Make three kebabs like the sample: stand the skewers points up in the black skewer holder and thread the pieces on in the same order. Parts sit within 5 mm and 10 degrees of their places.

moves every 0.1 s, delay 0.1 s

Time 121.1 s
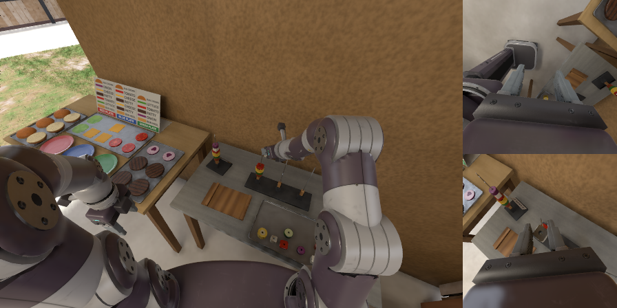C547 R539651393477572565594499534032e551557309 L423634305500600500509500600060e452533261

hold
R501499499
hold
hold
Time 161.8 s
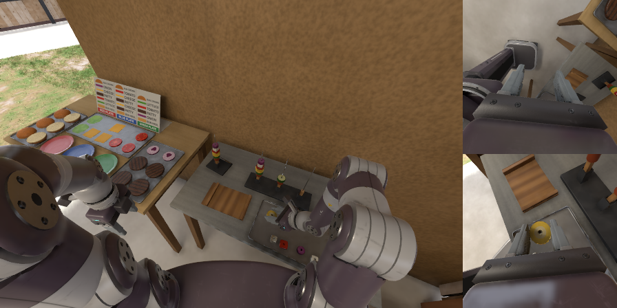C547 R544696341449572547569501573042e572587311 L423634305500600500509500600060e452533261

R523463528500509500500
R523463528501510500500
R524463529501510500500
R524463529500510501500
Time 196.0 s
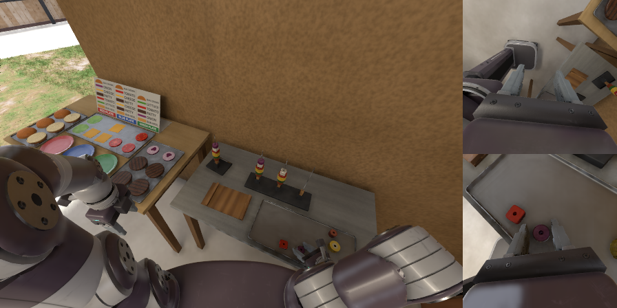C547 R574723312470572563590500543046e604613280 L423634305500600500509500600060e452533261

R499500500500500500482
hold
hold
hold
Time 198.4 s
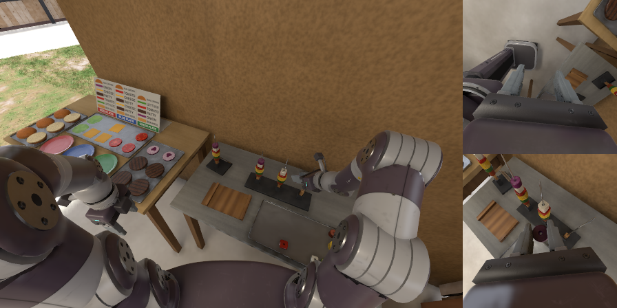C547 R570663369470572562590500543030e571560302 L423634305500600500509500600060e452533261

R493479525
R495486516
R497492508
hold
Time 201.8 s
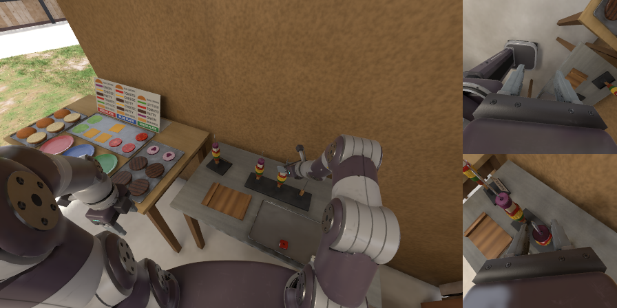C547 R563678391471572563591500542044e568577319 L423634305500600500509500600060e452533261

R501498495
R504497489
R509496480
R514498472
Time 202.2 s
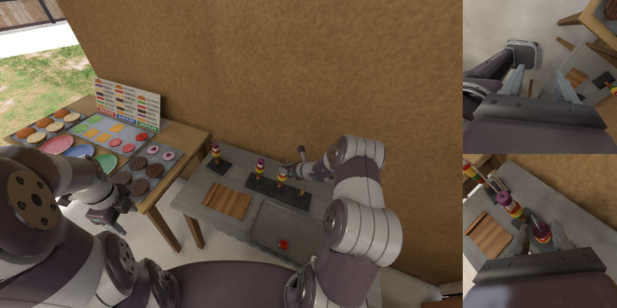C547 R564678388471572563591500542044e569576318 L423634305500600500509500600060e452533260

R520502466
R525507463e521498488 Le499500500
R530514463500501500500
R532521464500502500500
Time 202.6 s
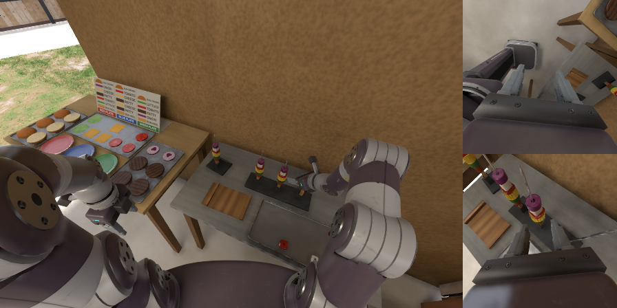C547 R573679374471572563591500542044e575574312 L423634305500600500509500600060e452533261

R533523465500502500500
R534524465500502499500
R534524464499502499500
R534524465499502500500
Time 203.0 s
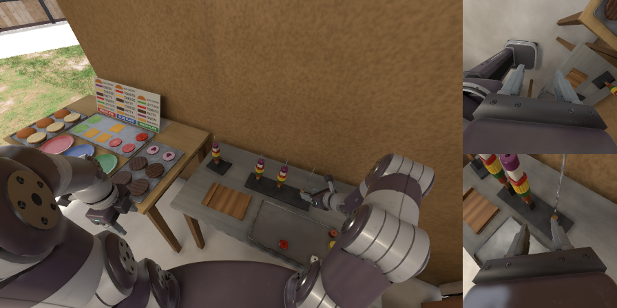C547 R587689359473572564592500539044e588580306 L423634305500600500509500600060e452533261

R534524465500502500500
R534524465500502499500
R534523466499502499500
R533523466499502499500
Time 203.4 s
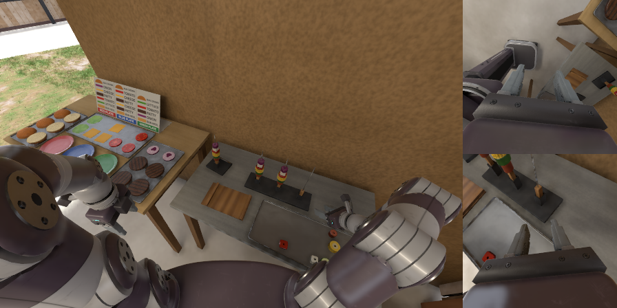C547 R602700344474572565593500537044e601590297 L423634305500600500509500600060e452533261

R530521469
R525518473499502500500
R518512481
R511507488
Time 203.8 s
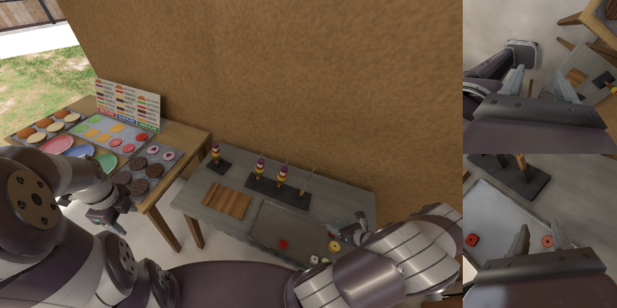C547 R614708332475572565594501535044e611599288 L423634305500600500509500600060e452533261

R505503495
hold
hold
hold
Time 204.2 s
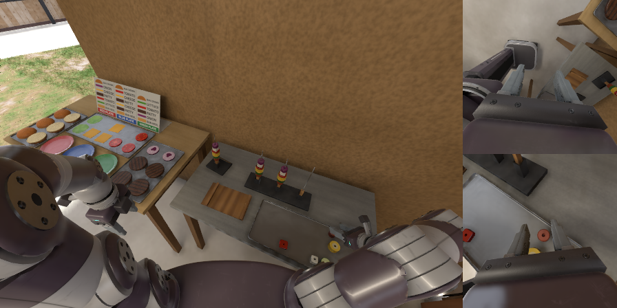C547 R616710330476572565594501534044e613601285 L423634305500600500509500600060e452533261

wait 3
R499499500
hold
hold
R499506500
R499514501
R500522501
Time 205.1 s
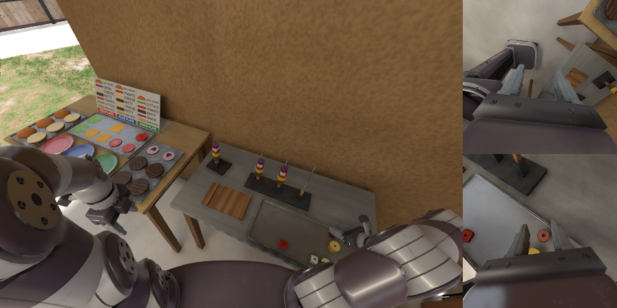C547 R616711331476572565594501534044e613602285 L423634305500600500509500600060e452533261

R500525500501500499500
R499520499
R499512499
R500505499
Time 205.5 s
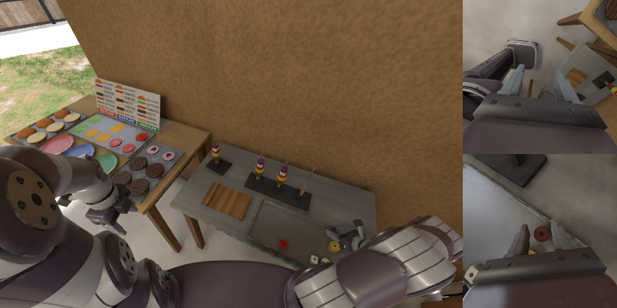C547 R616721331476572565594500535044e614612286 L423634305500600500509500600060e452533261

R499501500
hold
hold
hold
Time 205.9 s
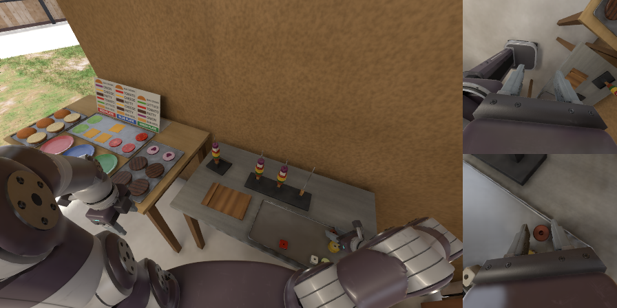C547 R616722331476572565594500535044e614613286 L423634305500600500509500600060e452533261

R500499499500501500482
hold
hold
R499499500
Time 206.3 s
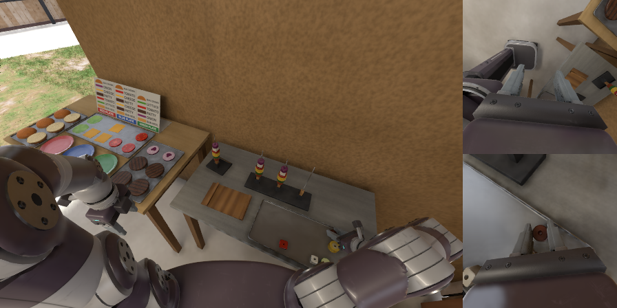C547 R616722331477572566594500534030e614613286 L423634305500600500509500600060e452533261

R499497500
R499492500500499499495
R498483501
R497473503
R494465507
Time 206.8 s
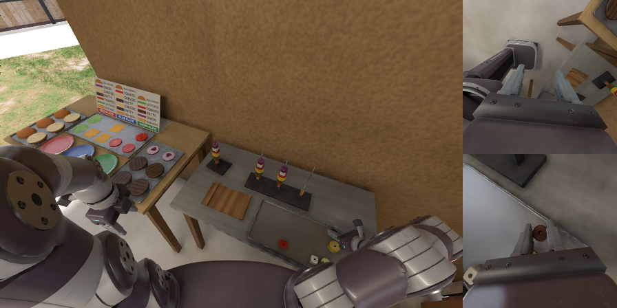C547 R616719331477572565594499534029e613610286 L423634305500600500509500600060e452533261

R490459513500499501500
R487456518500498501500
R485456522
R484457524501498501500
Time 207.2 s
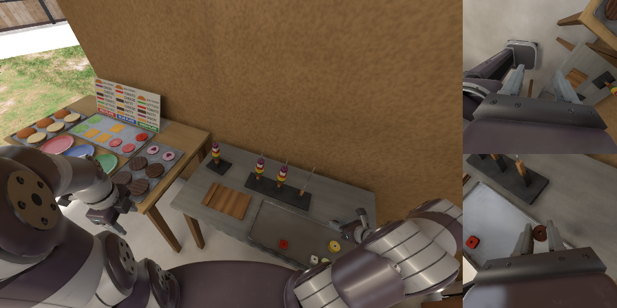C547 R613703336476572565594499535029e609594289 L423634305500600500509500600060e452533261

R484456525501497501500
R484457525
R484456525500498500500
R484456524500497500500
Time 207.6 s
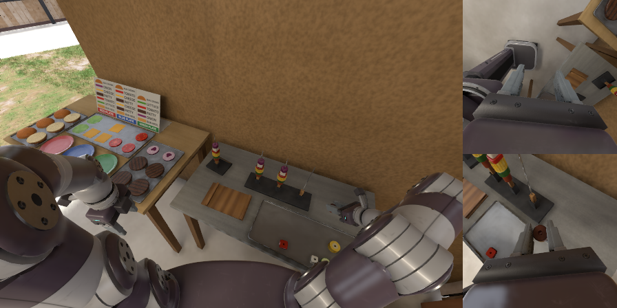C547 R607684347474572564593499538029e600578294 L423634305500600500509500600060e452533261

R484456524
R485458524501498501500
R484458525501498501500
R485462525500498501500
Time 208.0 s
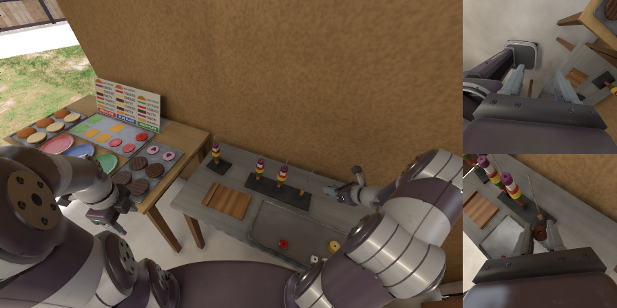C547 R600666357473572564592499540029e590565296 L423634305500600500509500600060e452533261

R486468523500498500500
R489477519
R493486513
R496493507
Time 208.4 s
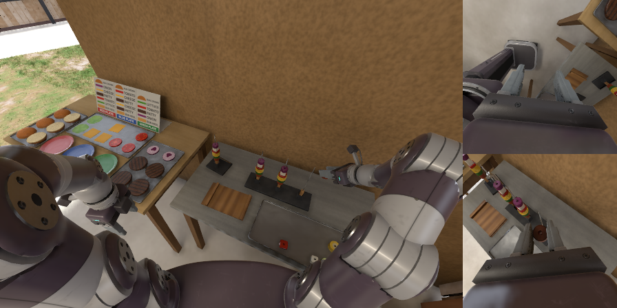C547 R595653367471572563591499542029e582558297 L423634305500600500509500600060e452533261

hold
hold
R500499499
hold
hold
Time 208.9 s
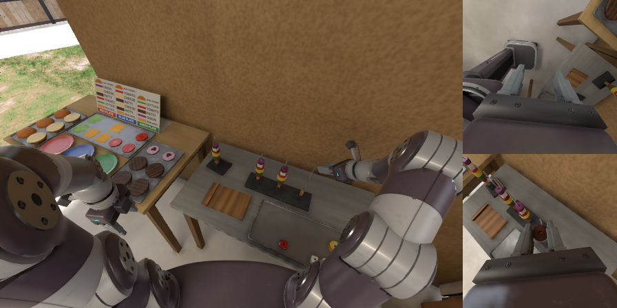C547 R594651369471572563591499542029e581557297 L423634305500600500509500600060e452533261

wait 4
R500499498
hold
hold
hold
R497499505
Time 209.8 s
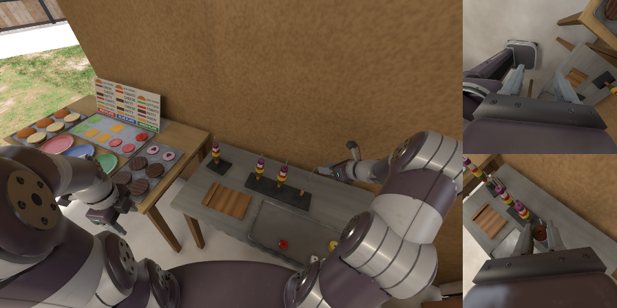C547 R594651369471572563591499542029e581557297 L423634305500600500509500600060e452533261

R494499511
R490500518
R489500521
R491502516
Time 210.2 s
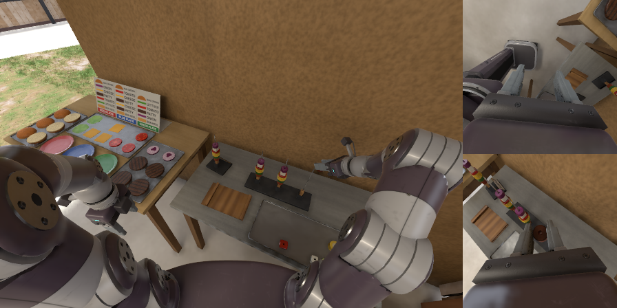C547 R591652375471572563591500542029e580558300 L423634305500600500509500600060e452533261

R495504509
R498507503500500501500
R500511499
R501521499
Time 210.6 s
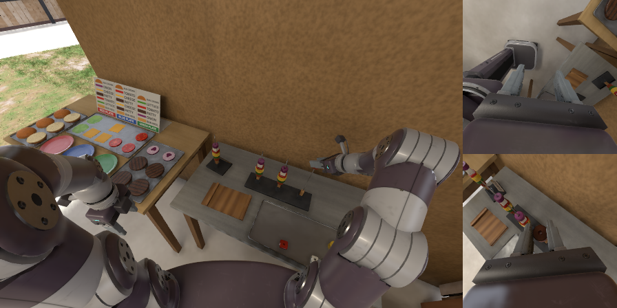C547 R589655379470572563591500542029e580561303 L423634305500600500509500600060e452533261

R500532499501500500500
R500542499
R500548499
R500550499
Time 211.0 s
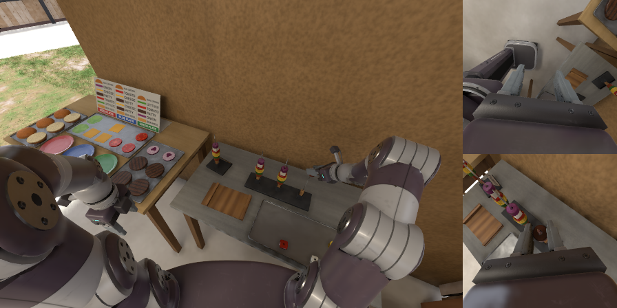C547 R589670379470572563590501543029e583570308 L423634305500600500509500600060e452533261

R500550499
R500550499
R500548499
R500539499
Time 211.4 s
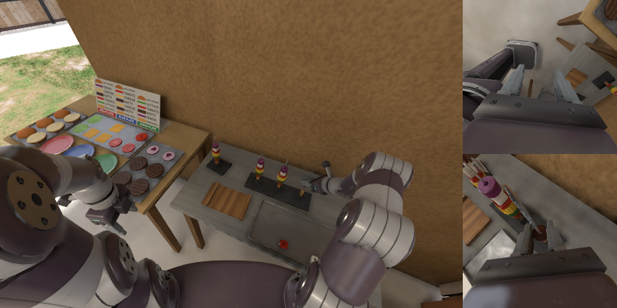C547 R589692379470572563590501543029e588587314 L423634305500600500509500600060e452533261

R500528499
R500515499
R500506498500500499513
hold
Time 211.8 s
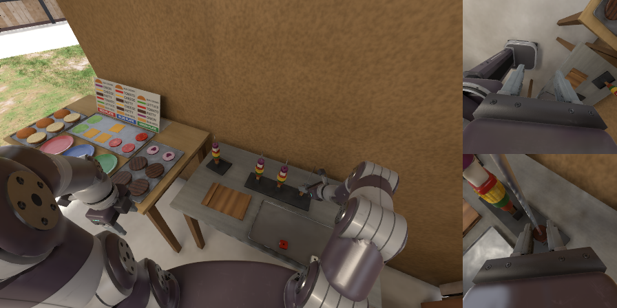C547 R589702378470572563590500543029e589598316 L423634305500600500509500600060e452533261

hold
hold
hold
R501498495
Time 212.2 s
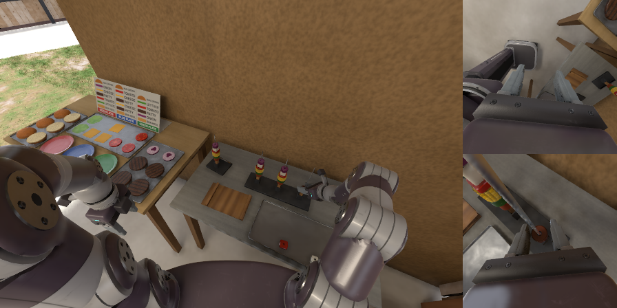C547 R589703378470572563590500543042e589599316 L423634305500600500509500600060e452533261

R504497489
R508496479
R511496470
R511498460500498500500
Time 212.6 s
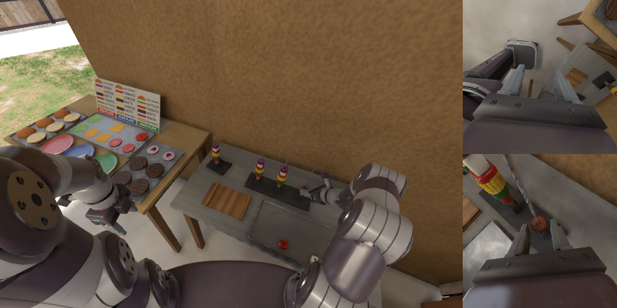C547 R592702372471572563590500543042e591597314 L423634305500600500509500600060e452533261

R510501452500495500512
R506504448500492500500
R503507445500490500500
R501508443499489500500e524502473 Le500500500
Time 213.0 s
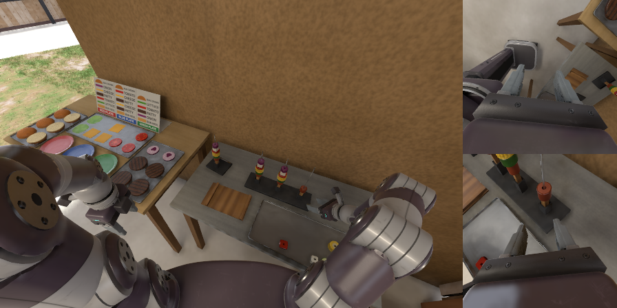C547 R596703352465572561587499550054e599595304 L423634305500600500509500600060e452533261

R500509443499489500500
R499509443499489500500
R499509443499489500500
R500509443499489500500
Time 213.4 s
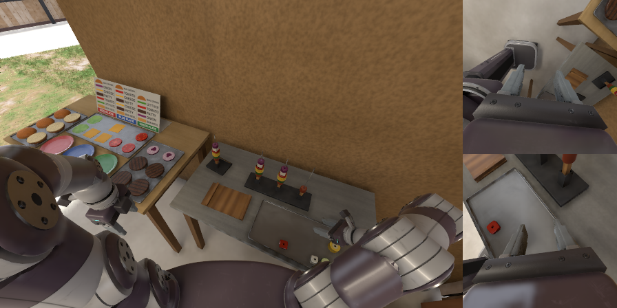C547 R596706328457572554578500563054e608596292 L423634305500600500509500600060e452533261

R500509444499489500500
R499508448499490500500
R499507455499491500500
R499505468499493500500
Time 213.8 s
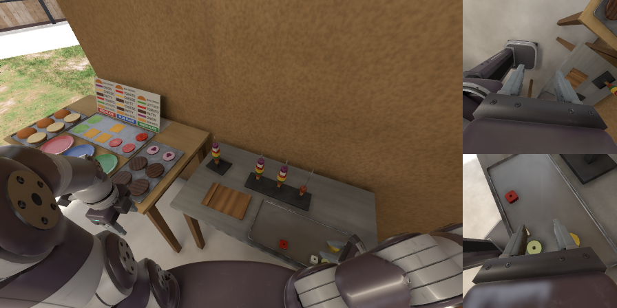C547 R596710306449571548568499573054e615599277 L423634305500600500509500600060e452533261

R499503481499496500500
R499501491
R499500497499499500500
hold
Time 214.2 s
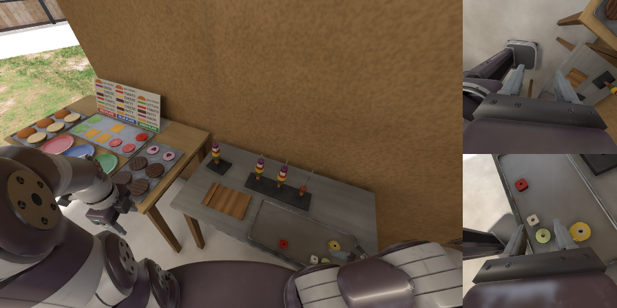C547 R596711299447571545564500577054e617601271 L423634305500600500509500600060e452533261

hold
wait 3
R499500501
hold
hold
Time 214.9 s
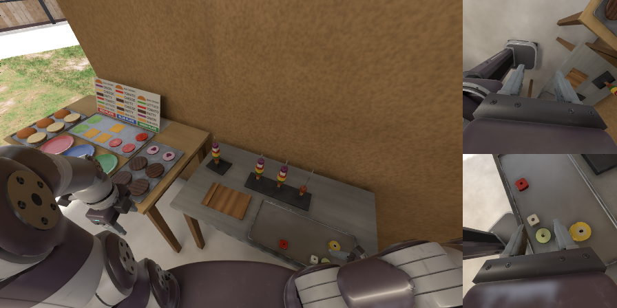C547 R596711299446572545564500577054e617601271 L423634305500600500509500600060e452533261

hold
R499506500500503500500
R499514501500506500500
R500521501500506500500
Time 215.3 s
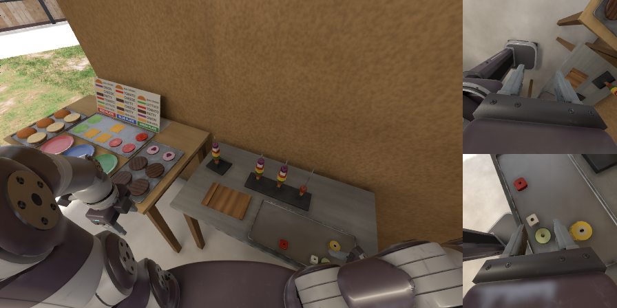C547 R596713300448572546566500575054e617602271 L423634305500600500509500600060e452533261

R500524501500505499500
R500518500500503499500
R499511500
R500505500
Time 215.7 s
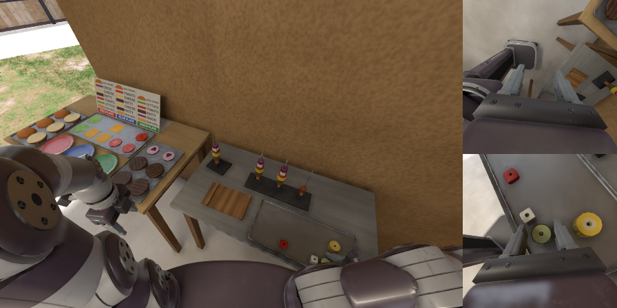C547 R596722300450572549570500571054e617611270 L423634305500600500509500600060e452533261

hold
hold
R499499500500500500482
hold
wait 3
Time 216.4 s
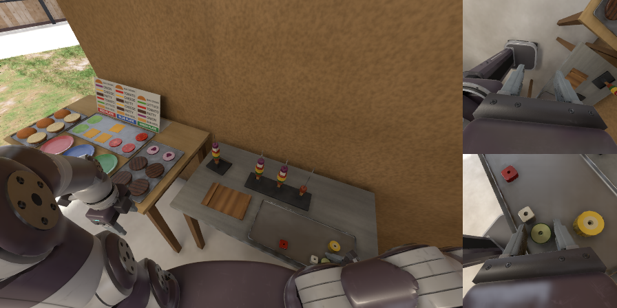C547 R596723300451572549570500571054e618612270 L423634305500600500509500600060e452533261

hold
hold
hold
R499499500500500499497
hold
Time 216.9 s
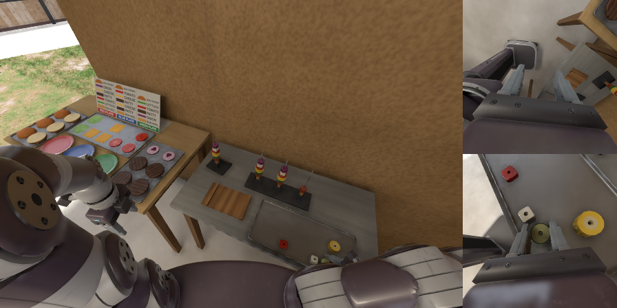C547 R596723300451572549570500571038e618612270 L423634305500600500509500600060e452533261

R499500500500500500500
hold
hold
R500495499
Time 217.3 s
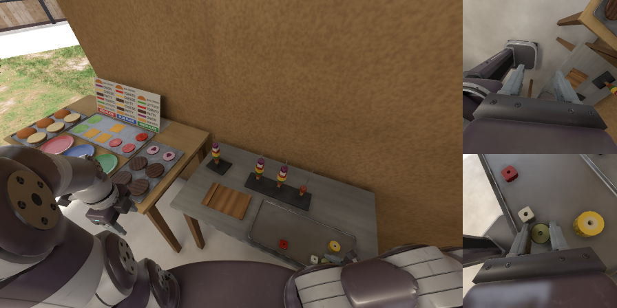C547 R596723300451572549571500571038e618612270 L423634305500600500509500600060e452533261

R500488500
R500478504500501500500
R499470509
R498464518500503500500
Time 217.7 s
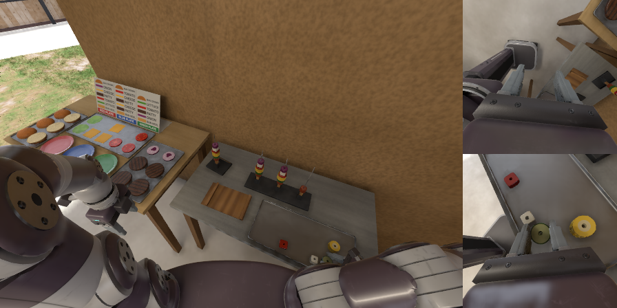C547 R597716301451572549571500570038e617607270 L423634305500600500509500600060e452533261

R498461527500504500500
R499461534500505501500
R500462539501506501500
R500462541501507501500
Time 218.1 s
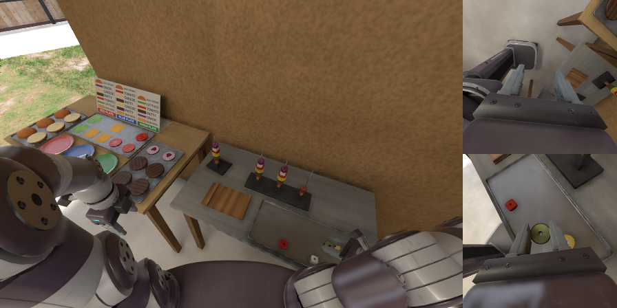C547 R597701313455573552576500565038e612592277 L423634305500600500509500600060e452533261

R499463540501507501500
R499462540501506500500
R499462540501506500500
R500462540501507501500
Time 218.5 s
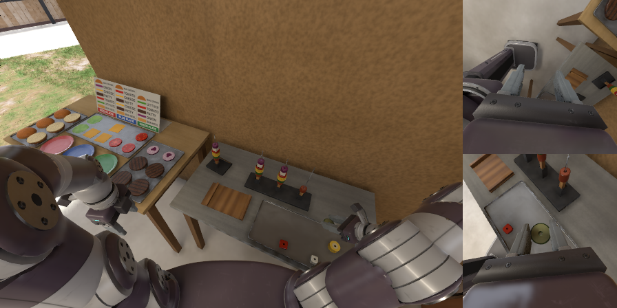C547 R597685330460573556581500558038e603578286 L423634305500600500509500600060e452533261

R500463539501506501500
R500463540501506500500
R499463539501506500500
R499463539501506500500
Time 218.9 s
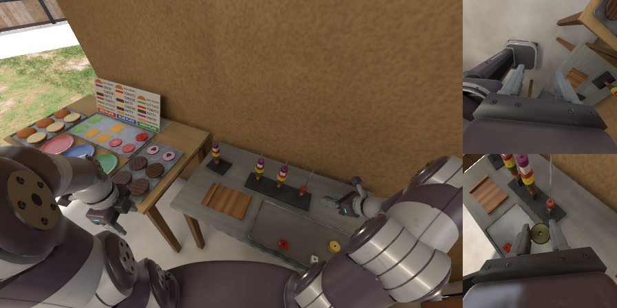C547 R597670347466573559587500550038e593567292 L423634305500600500509500600060e452533261

R498464538501506500500
R496468534501505501500
R494474529501503501500
R495483520
